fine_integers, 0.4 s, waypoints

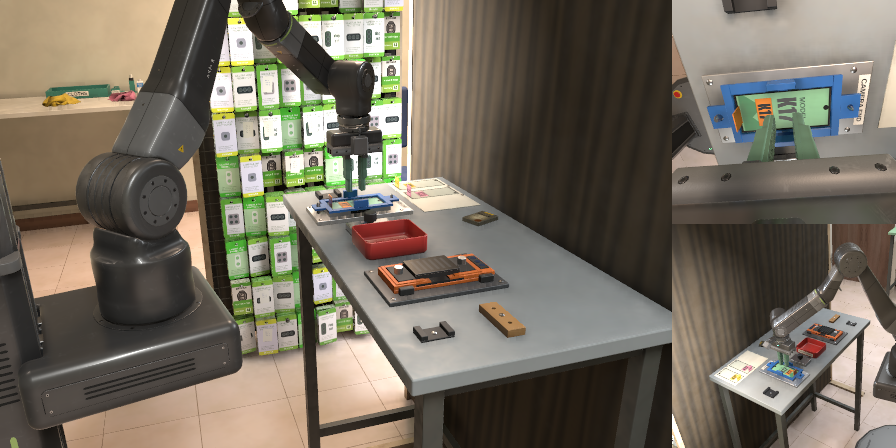R 545 210 64, 0 0 -100, 98 -18 0, 18. Base. Camera -44 -893 439, 41 84 -35, 89 -45 -3
54494,20963,6389,24105,20097,44,1842,0,0,0

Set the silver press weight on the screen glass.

54494,20516,6589,24110,20097,-23,1842,-5,-16,-14
